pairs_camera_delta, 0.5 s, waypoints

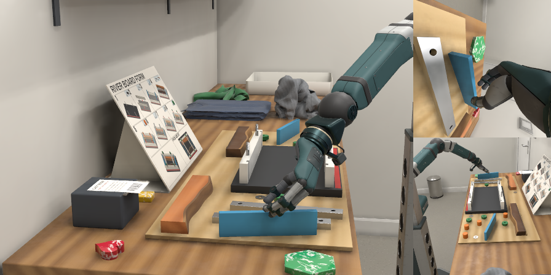R 126 128 1140, -74 64 23, 2 36 -93, 31, tips 15 24 125, 21 70 126, 5 70 126. Base. Camera 462, -1 -97 -23

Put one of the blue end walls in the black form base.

position x=+0 y=+29 z=+7 rotation rx=+0.0 ry=+0.0 rz=+0.1 grip=+1 thumb thumb_x=+0 thumb_y=+0 thumb_z=+0 index index_x=+0 index_y=+0 index_z=+0 middle middle_x=+0 middle_y=+0 middle_z=+0 | base forward=+0 left=+0 turn_left=+0.1
